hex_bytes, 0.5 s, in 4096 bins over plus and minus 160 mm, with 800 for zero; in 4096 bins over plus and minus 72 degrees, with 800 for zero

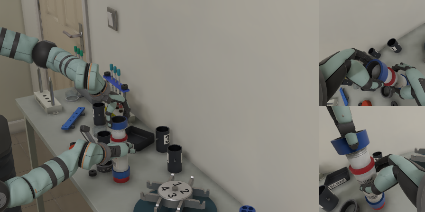R -143 776 1400, -7 50 86, 100 0 8, 41, tips 13 13 104, 19 67 105, 3 67 105. L -143 680 1406, 0 100 0, -66 0 -75, 51, tips 11 -9 104, 19 -72 105, 4 -73 105. Base. Camera 1712, -1 41 91, 100 2 0

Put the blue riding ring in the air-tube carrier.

800800800800800800ACC8008008008008008008008008008017FE9A38008008008D2800800800800800800800800800800800800
